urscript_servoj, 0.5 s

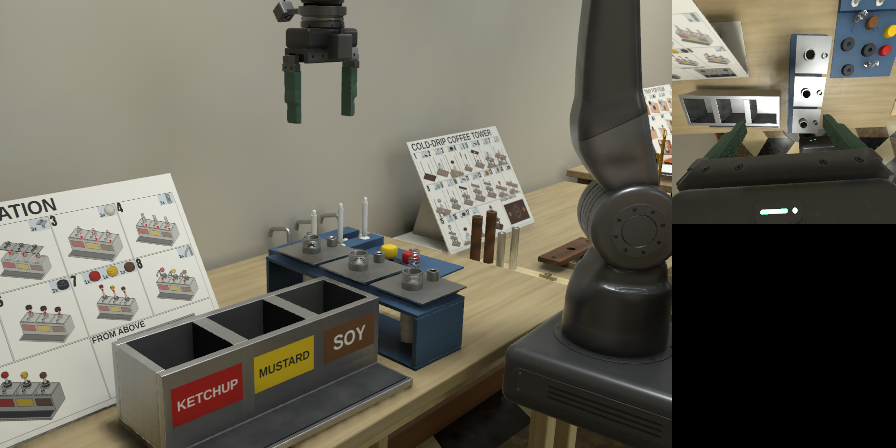R joints -33 18 76 0 87 33, 465 184 368, 0 0 -100, 0 -100 0, 110. Torso joints 438. Base. Camera -255 992 503, 62 -73 -28, -76 -65 1
servoj([-0.5766, 0.3099, 1.3225, 0.0000, 1.5098, 0.5773])
rq_move(0)
set_torso([0.438])
set_base([0.000, 0.000, 0.0000])

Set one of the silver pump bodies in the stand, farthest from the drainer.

servoj([-0.5782, 0.3110, 1.3225, -0.0001, 1.5088, 0.5782])
set_base([-0.001, -0.017, -0.0454])
